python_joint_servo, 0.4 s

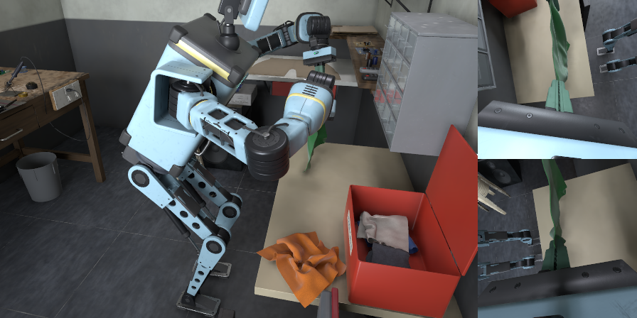R joints 112 42 -70 120 -81 73 -14, 435 -59 205, -1 55 -84, 100 1 -1, 2. L joints 137 55 -81 121 110 -78 134, 443 154 287, 15 -41 -90, -88 36 -31, 1. Torso joints 339. Base. Camera 430 -1146 672, -19 85 -49, 97 22 0
right.servo_j([1.962, 0.735, -1.225, 2.089, -1.410, 1.273, -0.249])
right.gripper.move(0.002)
left.servo_j([2.389, 0.957, -1.406, 2.119, 1.913, -1.360, 2.343])
left.gripper.move(0.001)
torso.move(0.339)
base.move(0.000, 0.000, 0.000)

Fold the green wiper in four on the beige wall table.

right.servo_j([2.141, 0.680, -1.202, 2.060, -1.301, 1.488, -0.146])
right.gripper.move(0.000)
left.servo_j([2.390, 1.023, -1.430, 2.182, 1.952, -1.271, 2.552])
left.gripper.move(0.002)
torso.move(0.338)
